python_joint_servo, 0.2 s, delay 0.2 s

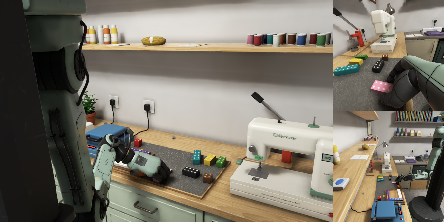R joints -18 4 100 -54 -94 131, 581 -48 36, 61 -22 -76, -31 -95 2, 22, tips 20 27 149, 20 85 151, 8 52 89, -13 48 79. Torso joints 643. Base. Camera -400 -419 632, 90 31 -29, 31 -95 -4
arm.servo_j([-0.311, 0.062, 1.737, -0.939, -1.647, 2.285])
arm.gripper.move(0.022)
arm.move_thumb(0.020, 0.027, 0.149)
arm.move_index(0.020, 0.085, 0.151)
arm.move_middle(0.008, 0.052, 0.089)
arm.move_ring(-0.013, 0.048, 0.079)
torso.move(0.643)
base.move(0.000, 0.000, 0.000)

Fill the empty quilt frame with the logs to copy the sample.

arm.servo_j([-0.311, 0.061, 1.727, -0.938, -1.639, 2.295])
arm.gripper.move(0.001)
arm.move_thumb(0.020, 0.036, 0.148)
arm.move_index(0.021, 0.073, 0.149)
arm.move_ring(-0.013, 0.049, 0.079)
